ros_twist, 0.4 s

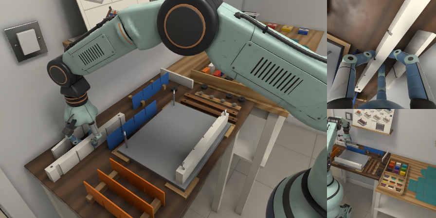R 614 154 38, 1 1 -100, 100 1 1, 33, tips 0 -25 147, 21 12 147, -21 13 147. Base. Camera 115 436 554, 46 -65 -61, -82 -57 -2

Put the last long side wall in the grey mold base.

twist: {linear: {x: 0.000, y: 0.000, z: 0.000}, angular: {x: 0.00, y: 0.00, z: 0.00}}
gripper: {position: 0.001}
thumb: {thumb_x: 0.000, thumb_y: 0.029, thumb_z: -0.017}
index: {index_x: -0.037, index_y: -0.019, index_z: -0.023}
middle: {middle_x: 0.033, middle_y: -0.020, middle_z: -0.024}
cmd_vel: {linear: {x: 0.000, y: 0.000}, angular: {z: 0.000}}
